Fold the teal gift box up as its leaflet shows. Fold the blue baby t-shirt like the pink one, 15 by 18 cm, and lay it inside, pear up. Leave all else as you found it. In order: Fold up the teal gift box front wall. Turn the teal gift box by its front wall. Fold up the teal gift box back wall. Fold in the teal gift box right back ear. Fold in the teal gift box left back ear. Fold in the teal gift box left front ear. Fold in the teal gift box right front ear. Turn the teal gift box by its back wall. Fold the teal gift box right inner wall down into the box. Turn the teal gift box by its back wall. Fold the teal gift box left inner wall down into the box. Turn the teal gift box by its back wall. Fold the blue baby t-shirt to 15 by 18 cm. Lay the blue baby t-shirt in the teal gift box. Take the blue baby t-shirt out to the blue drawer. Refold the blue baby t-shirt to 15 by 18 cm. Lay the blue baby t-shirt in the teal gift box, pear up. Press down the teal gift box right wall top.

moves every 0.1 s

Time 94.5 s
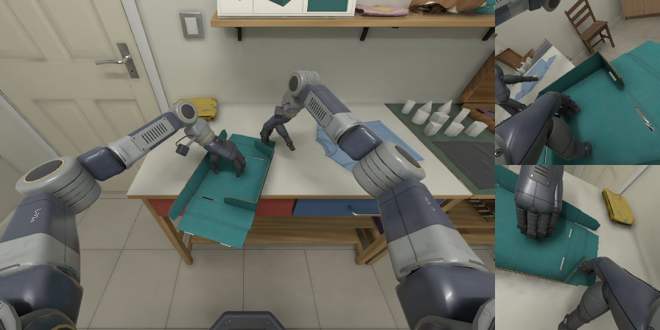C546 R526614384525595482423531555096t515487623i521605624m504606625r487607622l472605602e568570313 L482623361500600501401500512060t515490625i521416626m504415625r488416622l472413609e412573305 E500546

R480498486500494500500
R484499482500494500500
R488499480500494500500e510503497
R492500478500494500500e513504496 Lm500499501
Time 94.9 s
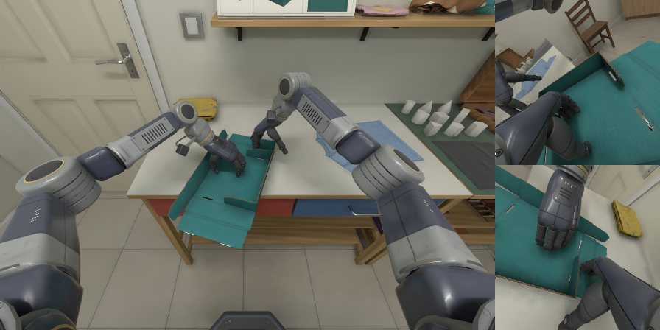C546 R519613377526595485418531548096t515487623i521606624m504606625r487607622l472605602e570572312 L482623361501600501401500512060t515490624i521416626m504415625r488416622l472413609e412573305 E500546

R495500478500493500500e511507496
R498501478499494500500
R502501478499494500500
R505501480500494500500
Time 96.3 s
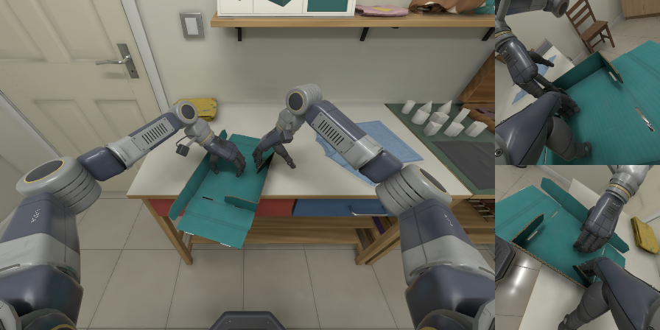C546 R522614360529595489410531532096t515487623i521606624m504606625r487607622l472605602e582579306 L482624361500600501401500512060t515491624i521416625m504416625r488416622l472413609e412573305 E500546

Li500500501
hold
hold
hold
Lm499499501
hold
hold
Lt501502500
hold
Lm500499501
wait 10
Lm500498501
hold
hold
hold
hold
hold
Lt501502501
R499500500t500501500m500499500r500498500l500498501
R495497502t500507502i500496501m500497500
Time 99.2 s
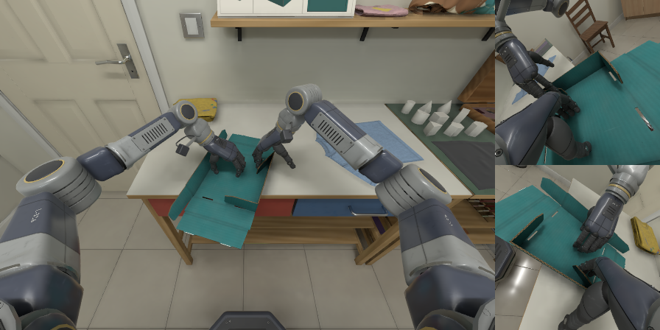C546 R522614360529595489411531532096t515488623i521606624m504606625r487606622l472604603e582579306 L482624361500600501401500512060t515490625i521416625m504416625r488416622l472413609e411573305 E500546

R491493505t500517504i500490503m500493501r500495500l500497502
R490490504t500526505i500485504m500490501
R492488502t500501499i500496500m500496500r500497500l500499501 Lt501505500i500498500m500496501r500498500
R496486499501500501500t500495499i500502500m500502500r500497500l500497502
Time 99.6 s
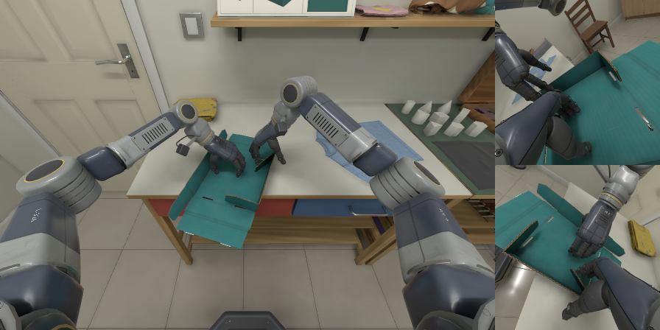C546 R518609361529595490410530532078t515503626i521594627m504598626r487601622l472601604e579577309 L482624361500600501401500512060t515490625i521416625m504415625r488415622l472413609e412573305 E500546

R498484496501500502500t500503500i500499500m500501500r500495500l500496502 L497509499t501507499i500496499m500495500r500497500l500497500
R500485495500500502500t501524501i500490501m500495500e505494499 L498500499i500495499m500494500
R499487495500500502500t501529499i499486501m500492500l500498501e504493500 L498489499t501510499i500494499m500493500r500497500l501499500
R496492495501500502500t501529496i499485500m500491500r500498500l500498501 L499478499t500502500i500497500m500494501r500498500l500499500
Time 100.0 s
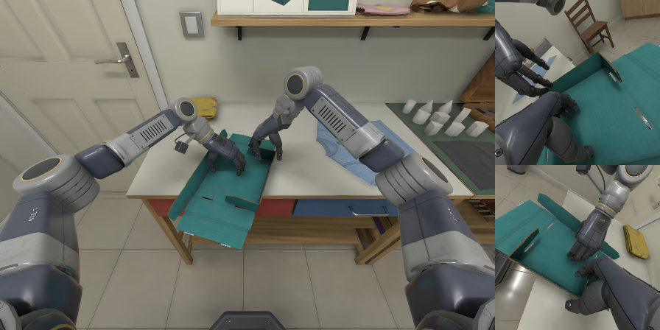C546 R518603359526596490410527533048t516525627i520584628m504593626r487597622l472598606e580574307 L481620360500600500401500512073t516498624i521410624m504409625r488411622l473411609e412572304 E500546

R492497494501500503500t499476497i500511497m500498499r500497500l500499500 L497473499t499500500m500499500r500497500l500497499e498483501
R490501493501500503500t499471499i501512498m500501500r500497500l500497501 L492474500500499501500i500500501m500501500e498484501
R488503494502500503500t499474499i501512498m500502500 L488477501t499501501i500498501m500499500r500497500l500497499e497489499
R488503495502500504500i500502499r500499500l500497501 L483482501500499500500t500502500m500499500e493492496
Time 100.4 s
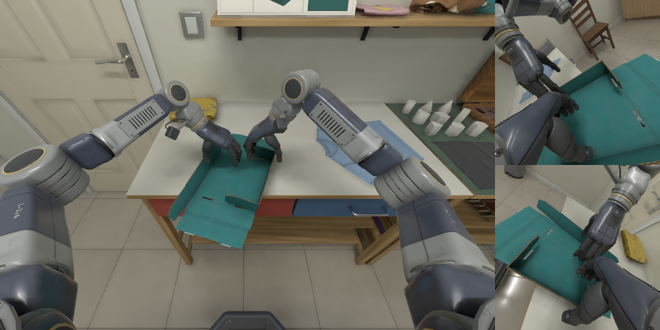C546 R513604357521597493408522533076t515502625i521594626m504593625r487594622l472595607e580576307 L477610361499600501401499511075t515498625i521408625m504408626r488408622l472407608e410566304 E500546

R488503495501500504500t500500499i500498499m500497500r500496500l500497502 L479486500500499500500t500503500i500497500m500497500r500496500l500496498
R488503494501500504500t500502500i500496500 L476491499t500503500i500497500m500497500l500497499
R487503494502500504500t500503500i500495500m500496500r500496500l500497501 L474494498t500504500i500496500m500496500r500495500l500496498
R488503495502500504500t500504500i500497500m500499500 L473496498500499500500t500504500i500496500m500496500r500496500l500495498
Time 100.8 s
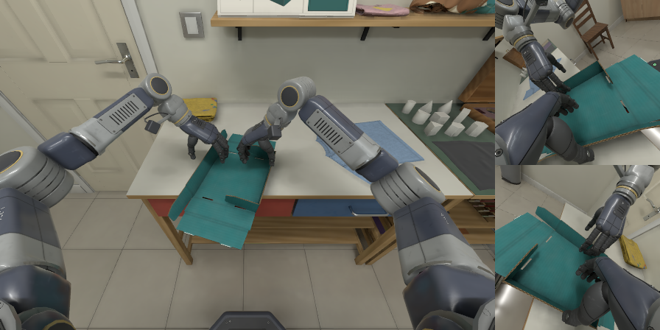C546 R507605355515599495407516534070t515504625i521590625m504589625r488589622l472591608e580579307 L466606361499600501401499510083t515502624i521404626m504404626r487403622l473405607e405564301 E500546

R489503495501500504500t501515500i500492501m500496500r500496500l500497501 L472498498t500504500i500496500m500496500r500496500l500495498e488498491
R491503496501500503500t500503500i500497500r500497500 L472499498t500504500i500497500m500496500r500496500l499495498
R492504496501501502500t500509500i500493500m500495500r500496500l500497501 L473498498t500504500i500497500m500496500r500496500l499496498
R492504497501501502500t500497500i500499500m500497500 L474499498t500503500i500497500m500496500r500496500l500497498
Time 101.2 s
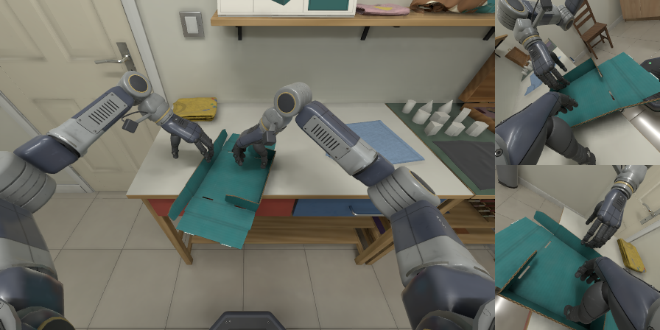C546 R503607354511599496407512535055t515513625i521583626m504585625r488585622l472588609e579582306 L454605360499600500400499510094t515508624i521399625m504399626r487398622l472399604e399563297 E500546

R493505497501501502500t500506499i500498500r500497500l500496500 L475502497t500503499i500496499m500496499r500496500l500497498
R494505497501500502500t501515497i500493499m500495499 L477507498500499501500
R494505498501500502500t500502500i500498500m500498500r500497500l500497499 L480511499t500503499i500497499m500496500r500497500e495504494
R495507498501501502500t500495500i500499500m500498500 L484516499e497503497
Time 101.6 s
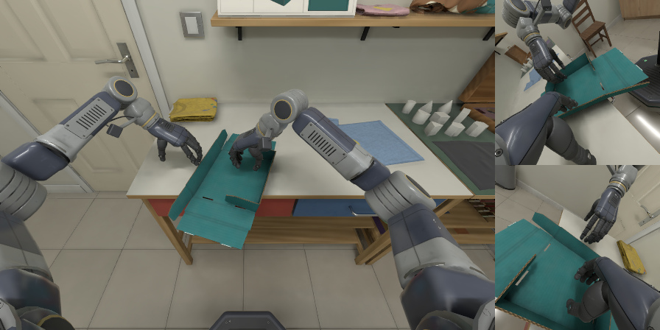C546 R500609353508600497407508535045t516520624i521579625m504581625r488582622l473583609e579584306 L444610360498600501400498509096t515511623i521397625m504394625r487394622l472397603e396565294 E500546

R496509498501501502500t499491501r500498500l500499500 L488520499
R498513498m500499500 L493522499
R498516499 L497523498
R500519500 L501523498i500505502
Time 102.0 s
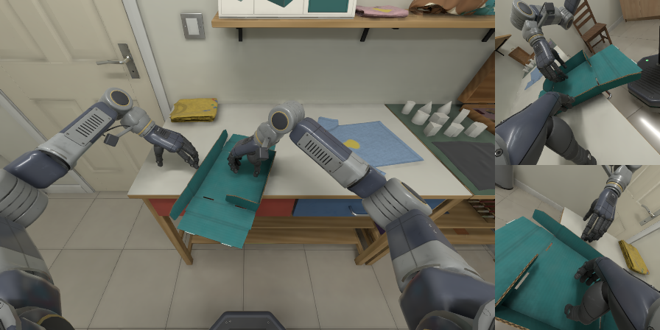C546 R498616353507600498407507536052t515514624i521580626m504581625r488581622l473583609e579589305 L441615361503600501400503509096t515512623i520383619m504393625r487393622l472397603e395569294 E500546

R501520501 Li501511505
R501520502e502507496 Li500518508
R501517501 Li500523510
R501510500 Li499527511
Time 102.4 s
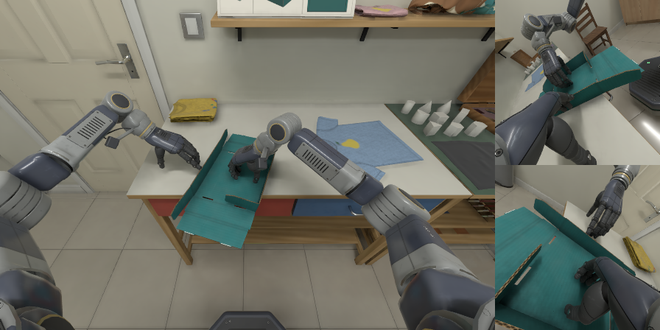C546 R498623354506600498407507536051t515513624i521580625m504580625r488581622l473583609e578592303 L442616360506600500401506509096t515512623i522379616m504393625r487393622l472397603e395571293 E500546

Li499531512
Ri500501500 Li498534512
Li498537512
Ri501501500 L497515501i499537511
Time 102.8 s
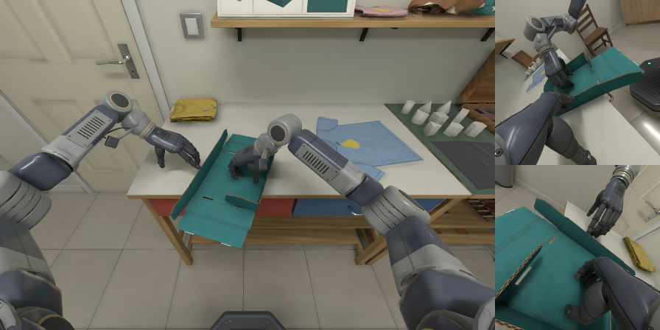C546 R498623354506600498407506536052t515513624i521580625m504580625r488581622l473583609e579593303 L442615361507600500401507509096t515512623i521385620m504393625r487393622l472397603e395571294 E500546

R500503500 Li499538510
R500505500 L498518500500500510500i499537508
R500508500 L501519499i501527504
R501510500 Li501492499m502490500
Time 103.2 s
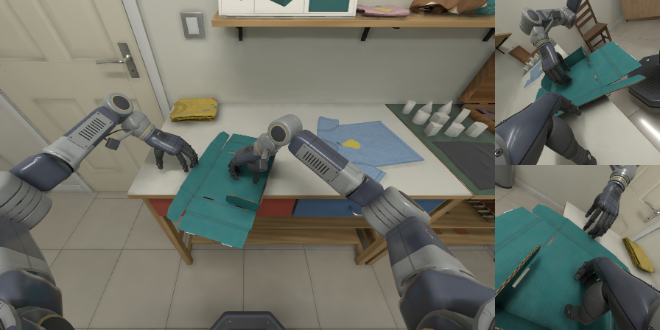C546 R498624354505600498407505536048t515513624i521576624m504578624r488581622l473583609e579593302 L440618361503600500400503507081t515512623i520423629m502408626r487393622l472397603e396571293 E500546

R503511498i500506501m500503501 Li501476496m502483499
R503514498i500507501 Li501476495m503479498
Ri500508501m500504501 Li500481495m503477497
Ri500510502m500505502 Li501479494m504477497
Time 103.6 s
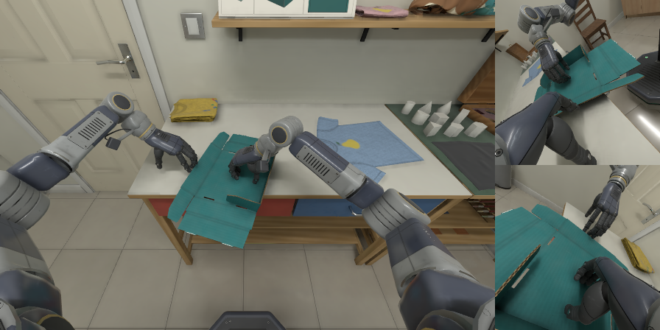C546 R498624354504600499407504536048t515513624i521575624m504577624r488581622l473583609e580594302 L440618361500600501400500507091t515512623i521408628m503402625r487393622l472397603e395570294 E500546

R503514499498500497500i500511502m500506502 Li501478493m504477497
Ri500512502m499507502 Li500478492m504477496
Ri500513502 Li500477492m504477496
Ri500514502m499508502 Li500477491m504478496
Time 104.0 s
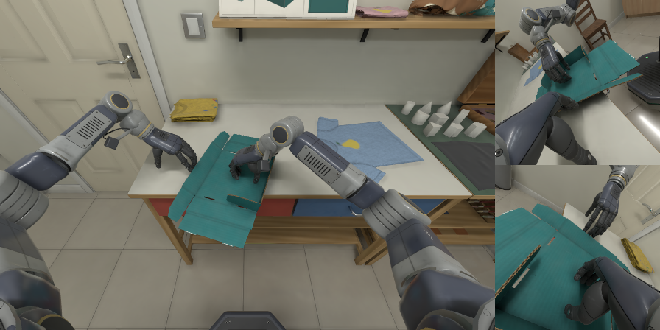C546 R498624354503600499407503536049t515513624i521575625m504579625r488581622l473583609e580594302 L439617362501600502400501507096t515512623i521401626m503396625r487393622l472397603e395570294 E500546

Ri500515501 Li500477490m504479496
Ri500516501 L511507498i500477490m504479495
Ri500517500m500507501 L509504499i499477490
Ri500517500 L501499502i500495498m502492498
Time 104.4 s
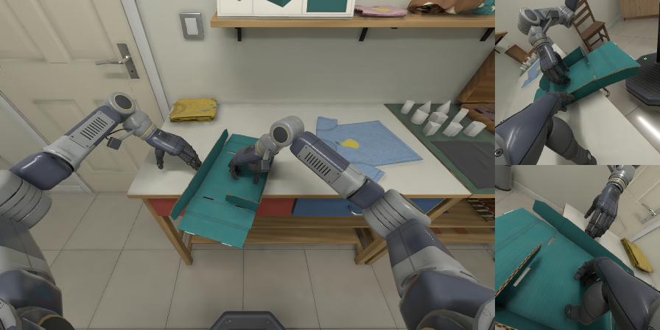C546 R498623354502600499407503536052t515513624i521578625m504582625r488581622l473583609e579594302 L440617361500600500400500509096t515512623i521378616m507376621r487393622l472397603e395570294 E500546

Ri500517500 L492495503i500512506m500501501
Rm500503502 L489498503i500515507m498512503
Rm500502502 L488501504i500511505m497515503
Rm500502502 L491502504m497513502
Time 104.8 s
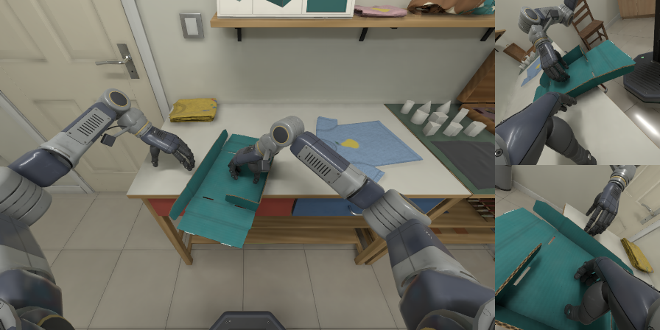C546 R498624354502600499407503536052t515513624i521579625m504582625r488581622l473583609e579594302 L436617362499600500400499509096t515512623i521393624m505389624r487393622l472397603e396569295 E500546

Ri499516500m500502502 L496502502
R500515499
Ri499516499m499502501
hold
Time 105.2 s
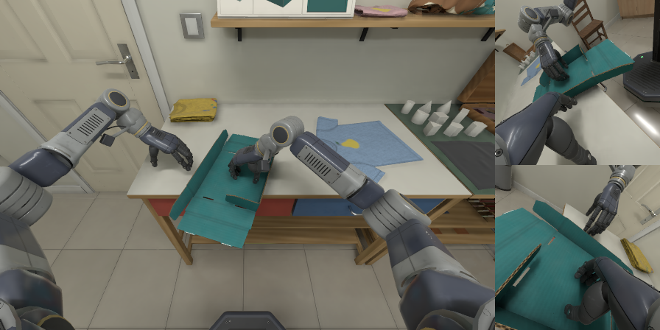C546 R498624354502600499407503536053t515513624i521582625m504581625r488581622l473583609e579594302 L435617363498600500400498509096t515512623i521394624m504393625r487393622l472397603e396569295 E500546

hold
hold
Ri500513500 L500501502
Rm500502502
Ri500512500 L500501502
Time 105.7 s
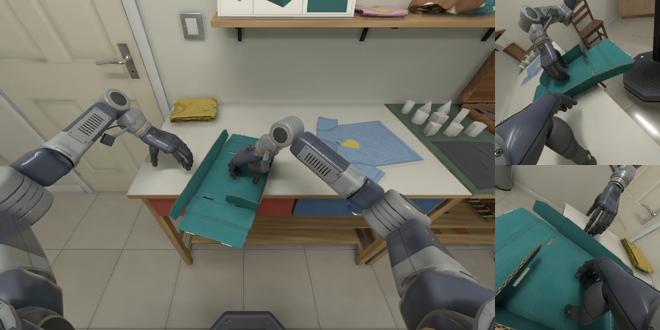C546 R498624354502600499407503536053t515513624i521582625m504581625r488581622l473583609e579594302 L435617363498600500400498509096t515512623i521394624m504393625r487393622l472397603e396569295 E500546

hold
Ri500511500
hold
Rm500502502 L506502499500502500500
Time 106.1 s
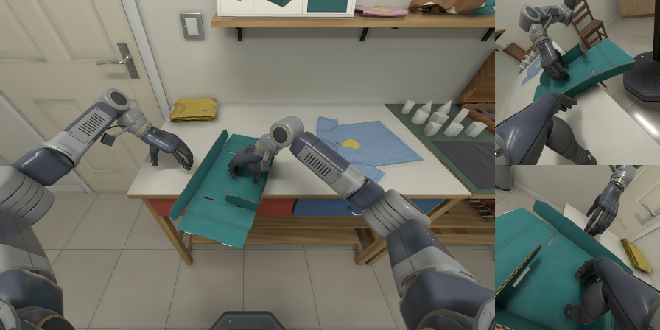C546 R498624354502600499407502536053t515513624i521582625m504581625r488581622l473583609e579594302 L435617363498600500400498509096t515512623i521394624m504393625r487393622l472397603e396569295 E500546

Ri500511501 L514503498500504500500e503499502
Ri500510501m499502502 L519504497500506500500e505499504
L519504497500506500500
L516502497
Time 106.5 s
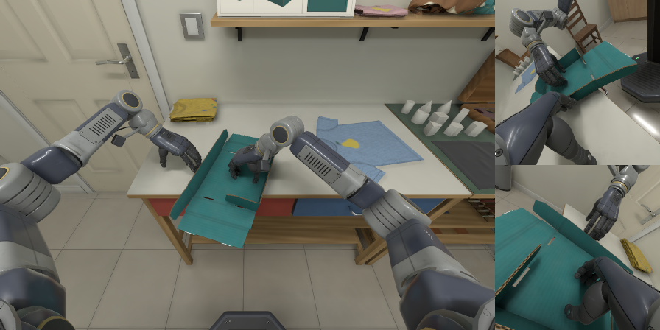C546 R498623354502600499407502536053t515513624i521581626m504580626r488581622l473583609e579594302 L443618362498600501401498517096t515512623i521394624m504394625r487393622l472397603e398569297 E500546

Ri500510500 L512498497
L510497497
L511497497m501498500
Ri500510500m500502501 L512497497
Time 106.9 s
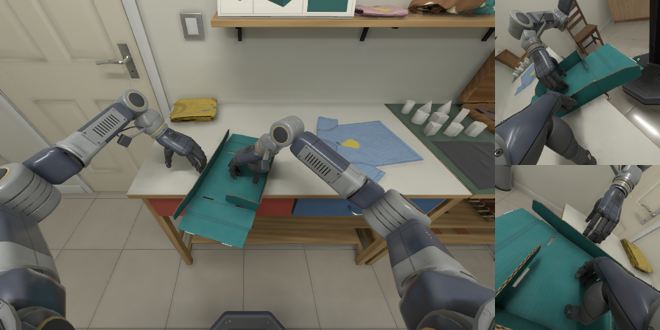C546 R498623354502600499407502536052t515513624i521581626m504580626r488581622l473583609e579594302 L448617360498600501401498517096t515512623i521394624m504396626r487393622l472397603e399569297 E500546

L513498497
L513500496500501500500m500497500
Ri500509499 L514502496i500497499m500497500
L514503496500500501500i500495498m500497499e502499502
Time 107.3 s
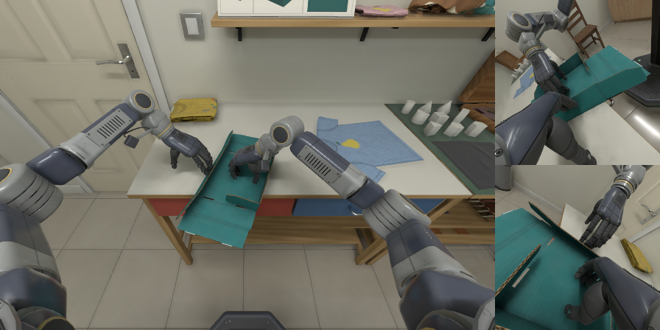C546 R498623354502600499407502536052t515513624i521581625m504580625r488581622l473583609e579594302 L453617359498600501402498517096t515512623i521398626m504395626r487393622l472397603e399570297 E500546

L513505496i500494498m500496499e502498503
Rm500503501 L512506496500500502500i500493498
L511507497500501502500i501492497
L509507498i501490496m500493499
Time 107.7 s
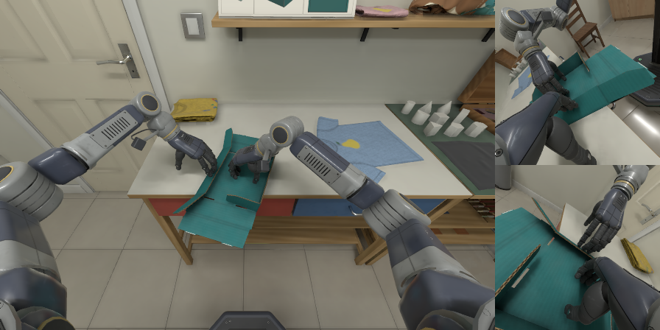C546 R498624354503600499407503536052t515513624i521580625m504579625r488581622l473583609e580594302 L457618358496600501402496517096t515512623i520402626m504398626r487393622l472397603e400569298 E500546

Rm500504502 L507507498i501487496m500491499
Ri501509501 Li501485495m500490499
Li501484494m500489498
Rm500505502 Li502483494m500488498
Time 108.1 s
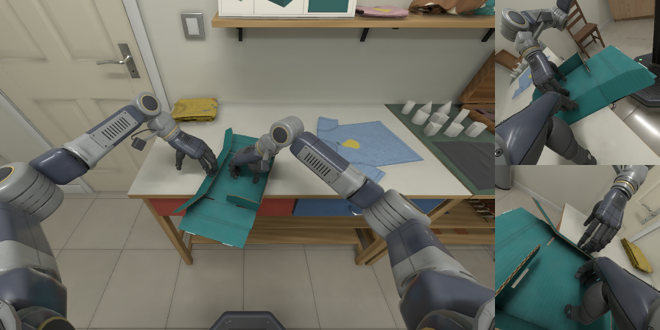C546 R498624354503600499407503536051t515513624i521580625m504579625r488581622l473583609e580594302 L457618358497600501402497517096t515512623i520401626m504398626r487393622l472397603e400569298 E500546

Rm499505502 Li502482493m500487498
Li502481492m500487498
Rm499506502 Li502480492m500486498
Ri500509501 Li502479491m500486497
